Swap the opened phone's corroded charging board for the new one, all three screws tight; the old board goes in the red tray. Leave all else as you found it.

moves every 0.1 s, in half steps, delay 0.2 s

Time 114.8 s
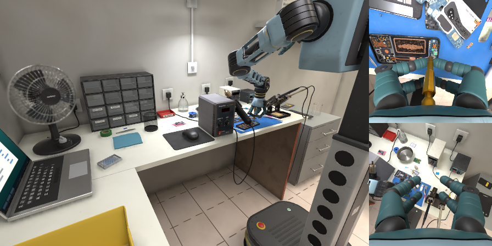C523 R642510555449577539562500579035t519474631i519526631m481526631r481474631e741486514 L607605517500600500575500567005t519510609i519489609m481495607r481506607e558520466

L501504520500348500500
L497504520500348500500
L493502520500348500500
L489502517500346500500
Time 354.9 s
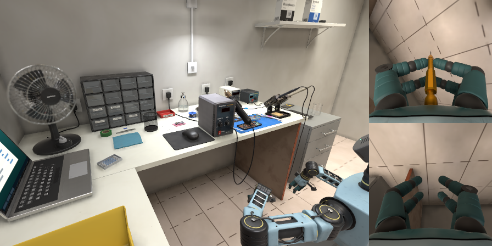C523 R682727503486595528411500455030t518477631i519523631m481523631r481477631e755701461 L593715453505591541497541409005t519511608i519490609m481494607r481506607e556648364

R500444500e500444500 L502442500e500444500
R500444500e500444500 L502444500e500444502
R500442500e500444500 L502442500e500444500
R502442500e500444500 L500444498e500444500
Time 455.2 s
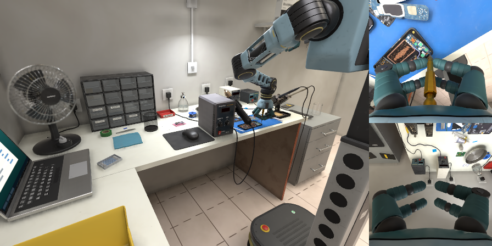C523 R647510551474582551411500455013t519485609i519515609m481514609r481486609e728502520 L613605509500600500600500493004t519510609i519489609m481495608r481506607e561522459

L521502511500350500500
L517502515500350500500
L513502517500350500500
L507502520500350500500
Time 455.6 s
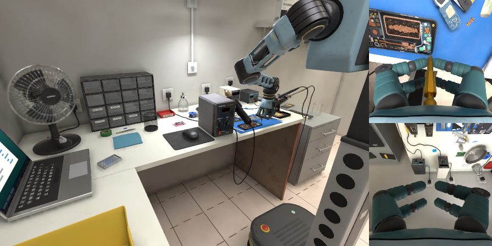C523 R647510551474582551411500455013t519485609i519515609m481514609r481486609e728502520 L616605510500600500574500568004t519510609i519489609m481495608r481506607e565526458

L503502522500350500500
L499502522500350500500
L493502520500348500500
L489502519500348500500e529522488
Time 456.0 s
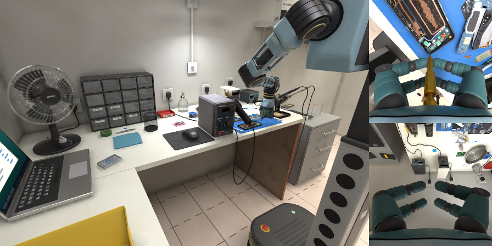C523 R647510551474582551411500455013t519485609i519515609m481514609r481486609e728502520 L618605515500600500491500600004t519510609i519489609m481495608r481506607e571530457

L483502517500348500500
L481502513500350500500
L479502509500358500500
L484502505502396500500
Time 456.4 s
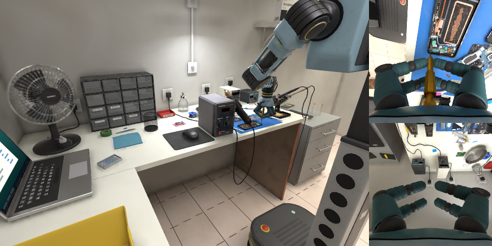C523 R647510551474582551411500455013t519485609i519515609m481514609r481486609e728502520 L616605518500600499421501561004t519510609i519489609m481495608r481506607e575533455

L490502501502438500500
hold
hold
hold
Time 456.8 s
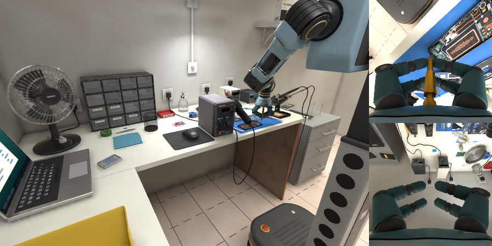C523 R647510551474582551411500455013t519485609i519515609m481514609r481486609e728502520 L614605519500600500402500521004t519510609i519489609m481495608r481506607e576535453

hold
L496500498500484500500
L494500498500470500500
L492498499500456500500e494498502
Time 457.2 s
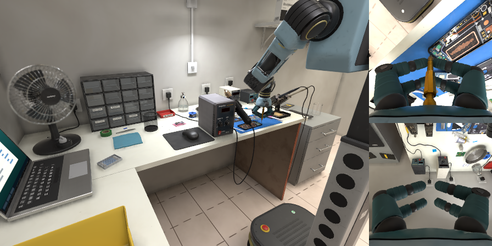C523 R647510551474582551411500455013t519485609i519515609m481514609r481486609e728502520 L614605519500600500402500518004t519510609i519489609m481495608r481506607e576535453

L490496497500450500500e492498501
L490496497500448500500
L490494497500450500500
L492494497500454500500
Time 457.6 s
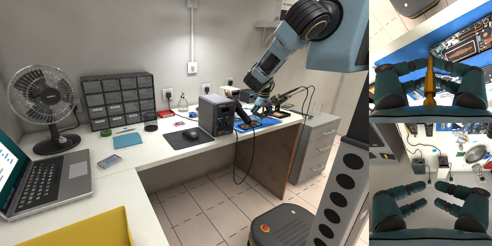C523 R647510551474582551411500455013t519485609i519515609m481514609r481486609e727502520 L613605519500600500400500494004t519510609i519489609m481495608r481506607e575535453

L494492496500460500500
L496494496500472500500
hold
L498498498
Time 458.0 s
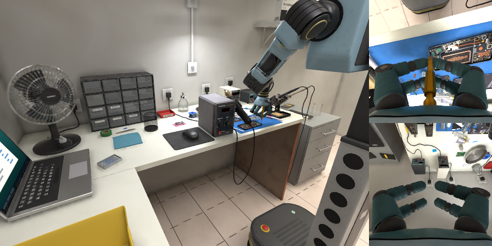C523 R647510551474582551411500455013t519485609i519515609m481514609r481486609e728502520 L612604519500600500404500471004t519510609i519489609m481495608r481506607e575536452

Lt500495497i500508494
hold
hold
L500494496
L500486496502504500500
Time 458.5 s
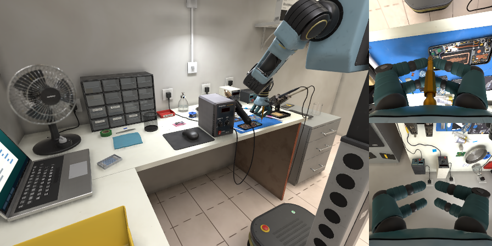C523 R647510551474582551411500455013t519485609i519515609m481514609r481486609e728502520 L611604519500600500405500468004t519510609i519489609m481495608r481506607e575536452

L500474496502524500500
L498462498500552500500
L498456498500586500500
L498452498500610500500
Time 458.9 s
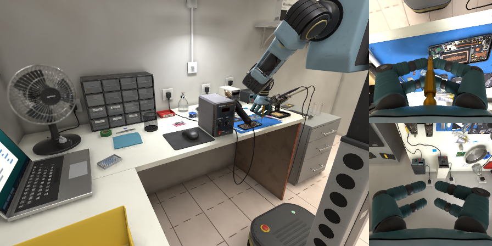C523 R647510551474582551411500455013t519485609i519515609m481514609r481486609e728502520 L611601518500600500402500478004t519510609i519489609m481495608r481506607e574535452

L498450498500626500500
L496448496500632500500
L494442496500634500500
L490436495500634500500
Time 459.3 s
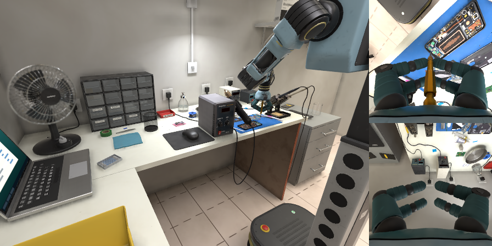C523 R647510551474582551411500455013t519485609i519515609m481514609r481486609e728502520 L611593519500600501409500541004t519510609i519489609m481495608r481506607e568531455

L488432495500634500500
L486428493500634502500
L486426493498634502500
L486426493498634502500
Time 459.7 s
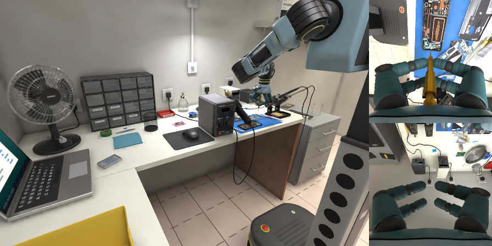C523 R647510551474582551411500455013t519485609i519515609m481514609r481486609e728502520 L610583518500600501460499591004t519510609i519489609m481495608r481506607e561524458

L486426493498636502500e469452514
L481426491498636502500e469452510
L477424489500636504500e468452508
L473424490500634506500
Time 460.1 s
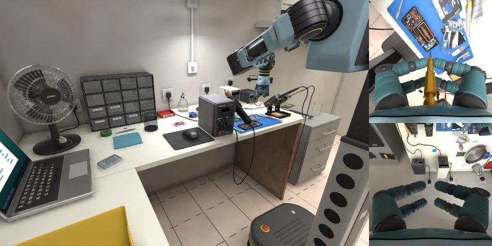C523 R647510551474582551411500455013t519485609i519515609m481514609r481486609e728502520 L607571517499600501532500595004t519510609i519489609m481495608r481506607e556516460

L467422486503634510500
L461422485505634514500
L455422481507632520500
L449422479509632521500
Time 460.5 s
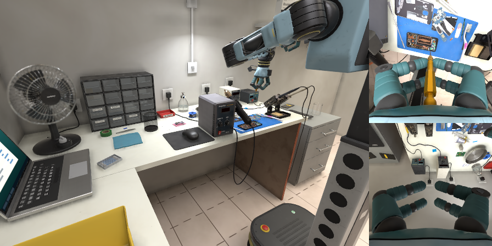C523 R647510551474582551411500455013t519485609i519515609m481514609r481486609e728502520 L603559516496600504587502548004t519510609i519489609m481495608r481506607e550507461

L444420478512632525500
L440420478514632525500
L438420476514632525500
L436420476514630525500
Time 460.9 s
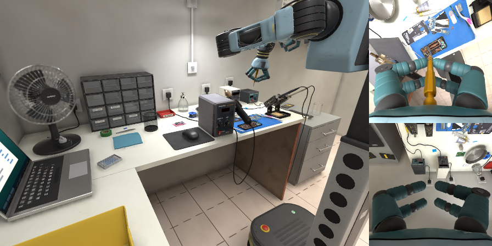C523 R647510551474582551411500455013t519485609i519515609m481514609r481486609e728502520 L595548514491599514599511488004t519510609i519489609m481495608r481506607e543500458

L434420474516630527500
L430418474518630527500
L420414471524624527500
L410410468532616526500
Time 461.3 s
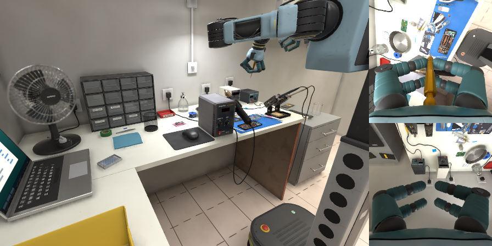C523 R647510551474582551411500455013t519485609i519515609m481514609r481486609e728502520 L584534510494595531557529423004t519510609i519489609m481495608r481506607e530489444

L397412463540594523500
L389414459547572519500
L383420460553554513500
L385426461553540509500
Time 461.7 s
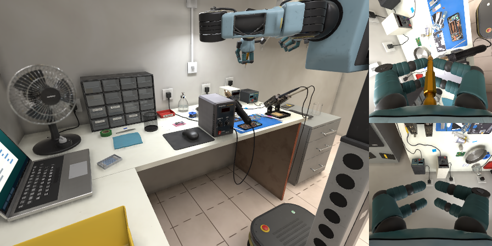C523 R647510551474582551411500455013t519485609i519515609m481514609r481486609e728502520 L571522506503588547508546412004t519510609i519489609m481495608r481506607e522485426

L416446471540526505500
L451468483
hold
hold
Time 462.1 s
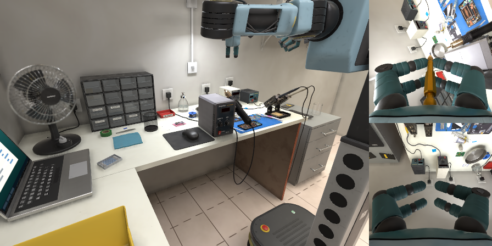C523 R646510550474582551411500455013t519485609i519515609m481514609r481486609e728502520 L555510501513573567487568428004t519510609i519489609m481495608r481506607e523483393

hold
hold
R483532483496480494500t500501499i500498499m500498499r500502499
R464568470489458491500t500503498i500496498m500495497r500504498 L502498496
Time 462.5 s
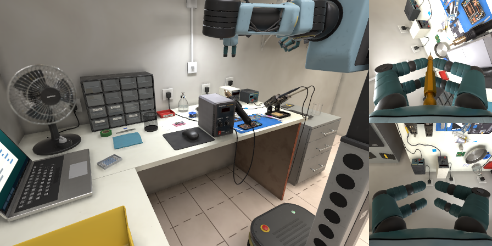C523 R647510551474582551411500455013t519485609i519515609m481514609r481486609e728502520 L554510501513572568487569429004t519510609i519489609m481495608r481506607e523483392

R449600461485440485500t500501499i500499499m500498499r500501499
R443610460483434485500t500502499i500497498m500497498r500503498
R443614458483432483500t500500501i500500501m500500501r500500501
R441614456485430483500t500501500i500497499m500497499r500503499
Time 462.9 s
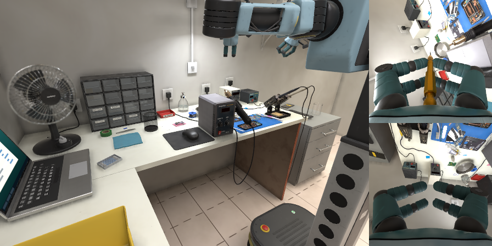C523 R640523546468587538425502433009t519487608i519512608m481511608r481488608e727506519 L554510501513572568487569429004t519510609i519489609m481495608r481506607e523483392

R441614456487430483500t500502499
R439614454489430481500t500501500i500500501m500500501r500500501
R439614454491430479500t500500501i500502502m500502502r500498502
R439614454493430478500i500502502
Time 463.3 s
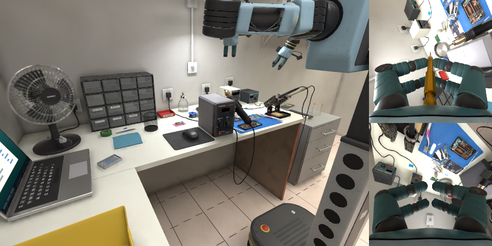C523 R630541539467593518455502411005t519489608i519510607m481509607r481490607e721513519 L554510501513572568487569429004t519510609i519489609m481495608r481506607e523483392

R439614454495430478500m500502501
R439614454497430478500
R439614454501430478500
R439614454503430478500
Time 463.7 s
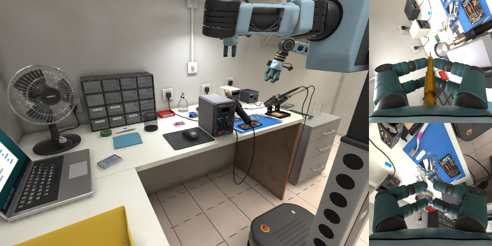C523 R620559532475597503492501400008t519488609i519512609m481512609r481488609e709518520 L554510501513572568487569429004t519510609i519489609m481495608r481506607e523483392

R439614454505430478500
R437612454509430477500
R437612454511430477500
R441614454511432479500
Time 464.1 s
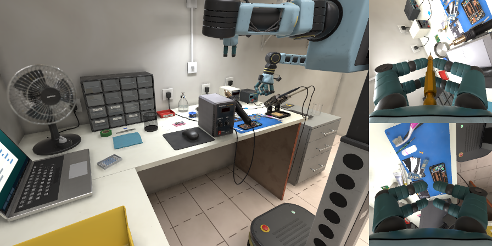C523 R610578525488599497530501405008t519488609i519512609m481512609r481488609e694523519 L554510501513572568487569429004t519510609i519489609m481495608r481506607e523483392

R451618461509444483500
R466616472507458490500
R483588483
R493550492504488498500 L504498500502500500500
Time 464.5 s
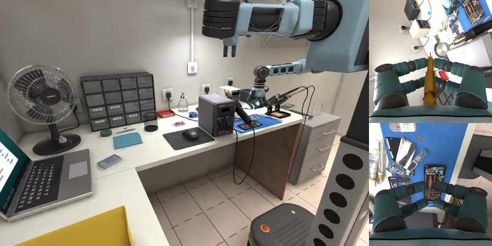C523 R603594519499600498557499418008t519488609i519512609m481512609r481488609e681525516 L554510501513572568487569429004t519510609i519489609m481495608r481506607e523483392

hold
R502504500
hold
hold
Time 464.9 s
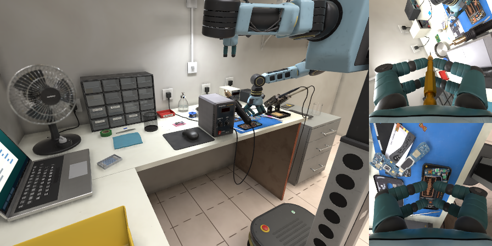C523 R601603518501600500563499422008t519488609i519512609m481512609r481488609e674527512 L554510501513572568487570429004t519510609i519489609m481495608r481506607e523483392

hold
hold
hold
R502500500
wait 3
R502516500
R504534500
R504548500
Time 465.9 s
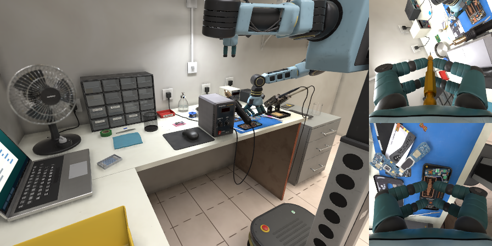C523 R601603518501600500563500422008t519488609i519512609m481512609r481488609e674527511 L554510501513572568487570429004t519510609i519489609m481495608r481506607e523483392

R504552500
R504546500
R502536498
R502528498
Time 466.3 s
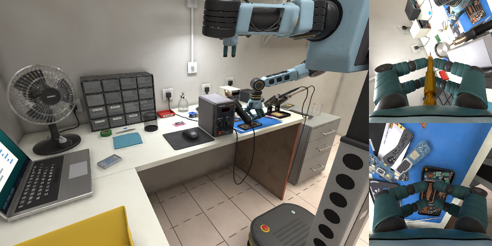C523 R601610518501600500563499422008t519488609i519512609m481512609r481488609e672529509 L554510501513572568487570429004t519510609i519489609m481495608r481506607e523483392

R502520498500500502500
hold
R504506500
hold
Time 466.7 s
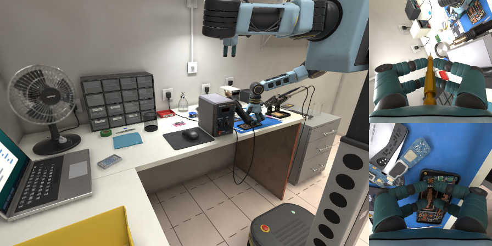C523 R601615518500600500563500422008t519488609i519512609m481512609r481488609e671530507 L554510501513572568487570429004t519510609i519489609m481495608r481506607e523483392

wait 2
Rt500505501i500496501m500495500r500505500
hold
Ri500496501m500495500r500505500
Rt500499500i500501500m500495500r500505500
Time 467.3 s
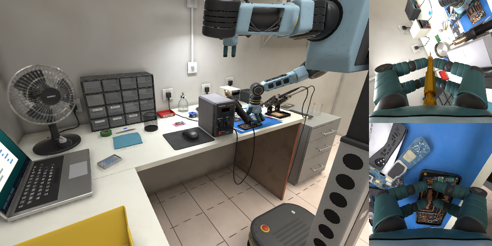C523 R601615518500600500563500422006t519489609i519511608m481511609r481488609e671530507 L554510501513572568487570429004t519510609i519489609m481495608r481506607e523483392

Rt500502498i500497498m500498498r500502498
Rt500504496i500494495m500495495r500505495
Rt500506496i500491494m500493493r500507493
Rt500504498i500494497m500495496r500505496
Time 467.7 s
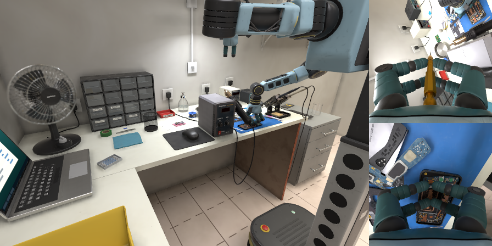C523 R601615518500600500563500422003t519491609i519509608m481507609r481493609e671530507 L554510501513572568487570429004t519510609i519489609m481495608r481506607e523483392

Rt500504498i500493496m500495496r500505496
Rt500505498
Rt500505497i500492495m500494496r500506496
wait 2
R502500500
R502498500
R502496500
R502494500
R502492500
R502492500
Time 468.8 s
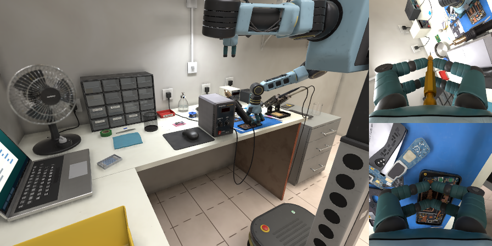C523 R601615518500600500563500422000t519492608i519509608m481506607r481494607e671530507 L554510501513572568487570429004t519510609i519489609m481495608r481506607e523483392

R502492498
R502492498
hold
hold
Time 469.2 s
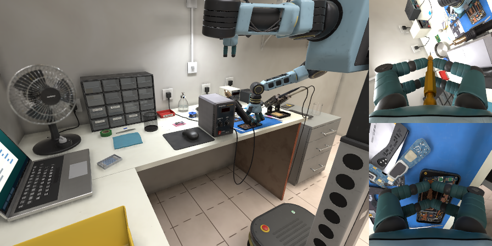C523 R601614518500600500563500422000t519492608i519509609m481506607r481494607e671530507 L554510501513572568487570429004t519510609i519489609m481495608r481506607e523483392

hold
hold
R504500500
R504502500t500504498i500493494m500495497r500505497
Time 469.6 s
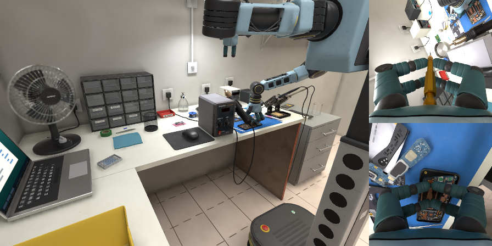C523 R601613518500600500563500422000t519492608i519509609m481506607r481494607e672530508 L554510501513572568487570429004t519510609i519489609m481495608r481506607e523483392

R504504500t500503499i500493495m500496498r500504498 Lt500496498i500508493
R502506500i500494495m500497498r500503498
R502506498i500494496
R502506498i500495496m500497498r500503498
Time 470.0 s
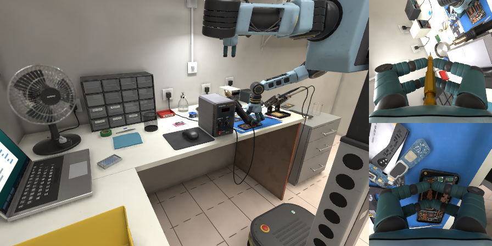C523 R601614518500600500563500422000t519492608i519509609m481506608r481494608e672530507 L554510501513572568487570429004t519510609i519489609m481495608r481506607e523483392

Rt500502498
R502502500
R502502500m500498498r500502498
Rt500502499
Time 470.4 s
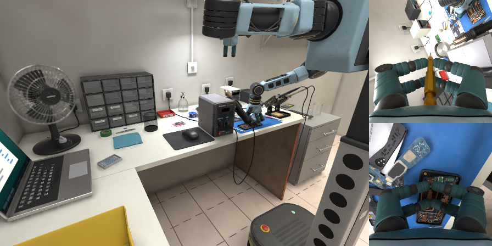C523 R601615518500600500563500422000t519492609i519508609m481506608r481494608e671530507 L554510501513572568487570429004t519510609i519489609m481495608r481506607e523483392

hold
Ri500496497
hold
hold
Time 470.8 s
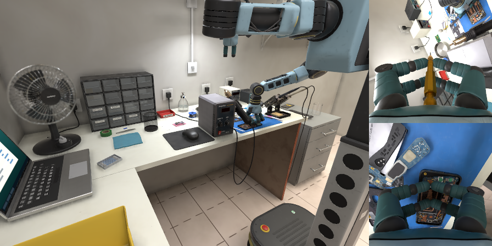C523 R601615518500600500563500422001t519492608i519508608m481506608r481494608e671530507 L554510501513572568487570429004t519510609i519489609m481495608r481506607e523483392

Rt500501499i500498498m500499499r500501499
Rt500499500i500499500m500500501r500500501
Rt500498500i500502500m500502500r500498500
Rt500495500i500505500m500504500r500496500
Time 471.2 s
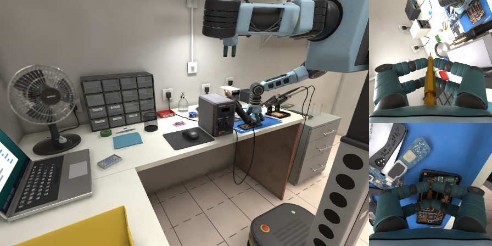C523 R601615518500600500563500422001t519492608i519509608m481507608r481493608e671530507 L554510501513572568487570429004t519510609i519489609m481495608r481506607e523483392

Rt500495500i500506500m500505499r500495499
hold
Rt500498501i500504501
Rt500498501m500501500r500499500
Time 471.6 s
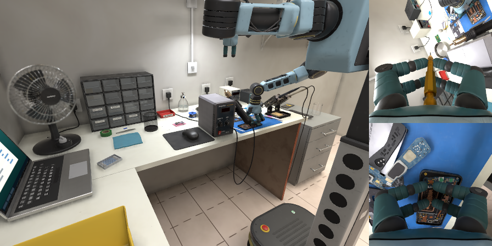C523 R601615518500600500563500422009t519487608i519512607m481511608r481489608e671530507 L554510501513572568487570429004t519510609i519489609m481495608r481506607e523483392

Ri500503502
Ri500503502
hold
Lt500495496i500508494
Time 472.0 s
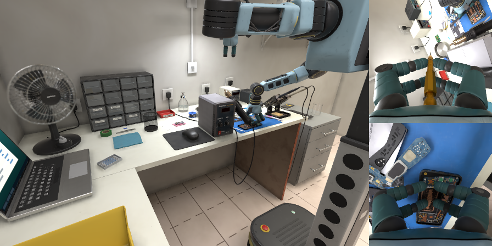C523 R601615518500600500563500422011t519486608i519513607m481512608r481488608e671530507 L554510501513572568487570429004t519510609i519489609m481495608r481506607e523483392

Ri500503502
Ri500503503
hold
Ri500503503
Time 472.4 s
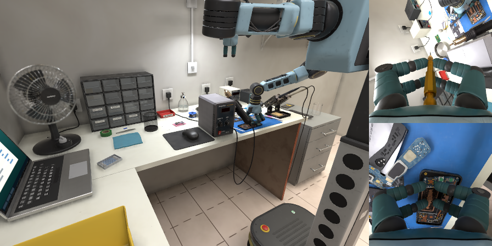C523 R601615518500600500563500422012t519486608i519514608m481512608r481488608e671530507 L554510501513572568487570429004t519510609i519489609m481495608r481506607e523483392

Rt500500501
R504496498
R504494498
R504490498
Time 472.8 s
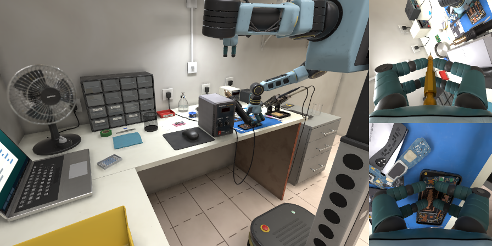C523 R601615518500600500563500422012t519486609i519514608m481512608r481488608e671530507 L554510501513572568487570429004t519510609i519489609m481495608r481506607e523483392

R502486500
R502472500t500500499
R502458500i500499500m500502501r500498501
R502448498t500500499i500498499
